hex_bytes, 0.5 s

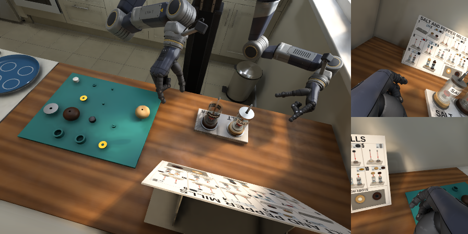R 22 429 391, 31 88 -36, -76 0 -65, 42, tips 15 8 124, 15 86 126, 7 43 74, -10 40 66, -21 39 59. L 457 512 429, -86 50 -10, -11 0 99, 72, tips 15 12 123, 15 -106 124, 6 -44 74, -10 -40 66, -22 -39 59. Base. Camera 1463, 6 82 57, 100 -7 0

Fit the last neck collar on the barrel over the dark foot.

3DBBF7729800800800902800800800800800800800800800800800800800800800803802802800800800408800800800800800800800800800800800800800800800800800800
